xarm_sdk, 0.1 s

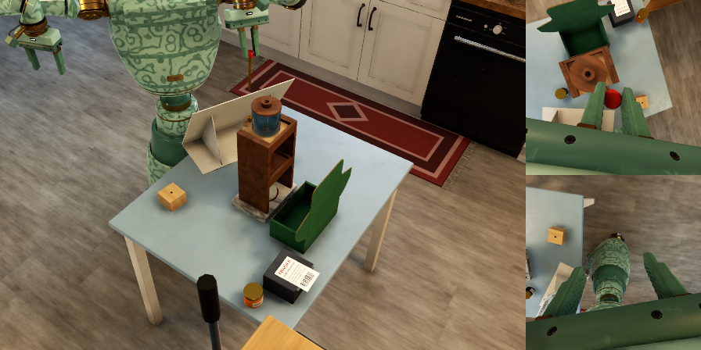R 377 -367 541, -1 0 -100, -48 -88 1, 72. L 543 191 609, 37 2 -93, 15 -99 4, 20. Base. Camera 1754 -96 1402, -67 18 -72, 25 97 1
right.set_servo_cartesian([376.7, -367.3, 541.1, 179.7, 0.8, -28.7])
right.set_gripper_position(559)
left.set_servo_cartesian([542.8, 190.5, 609.3, 177.7, -21.6, 9.3])
left.set_gripper_position(158)
base.move(0.0, 0.0, 0.0)

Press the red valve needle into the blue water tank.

right.set_servo_cartesian([376.6, -367.6, 540.8, 179.7, 0.8, -28.7])
left.set_servo_cartesian([551.0, 231.8, 596.8, 177.7, -21.6, 10.8])
left.set_gripper_position(3)
